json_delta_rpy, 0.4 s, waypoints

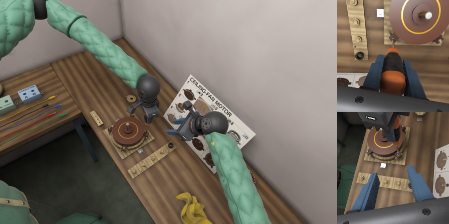R 690 48 1102, -22 62 -76, 94 35 1, 46. L 657 181 1026, 0 0 -100, 19 98 0, 29. Base. Camera 370 -218 1801, 41 40 -82, 79 -60 10

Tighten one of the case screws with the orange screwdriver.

{"right": {"position": {"x": 0.3, "y": 0.1, "z": -0.1}, "rotation": {"roll": 0.0, "pitch": 0.1, "yaw": 0.0}}, "left": {"position": {"x": -0.3, "y": 0.4, "z": 6.3}, "rotation": {"roll": 0.1, "pitch": -0.3, "yaw": -11.9}, "grip": 0.17}, "base": {"forward": -0.1, "left": 0.1, "turn_left": 0.0}}
